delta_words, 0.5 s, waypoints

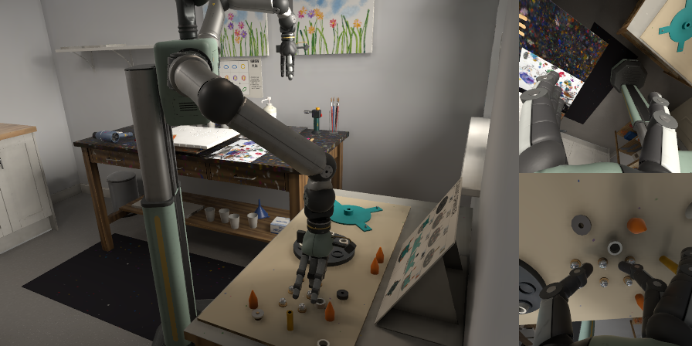R 122 617 883, -2 100 -3, -44 -4 -90, 37, tips 0 -28 145, 23 102 129, 0 27 147, -23 102 129. L 123 180 1824, 0 100 0, 2 0 -100, 126, tips 0 76 145, 23 -74 147, 0 -74 147, -23 -74 147. Base. Camera 1491, -2 33 94, 100 5 0

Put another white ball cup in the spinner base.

R right 2 down 20 near 23 tipnear 1 ccw 5 open 1t500500500i500500500m500500500r500499501 L right 0 tipaway 0 B500500500
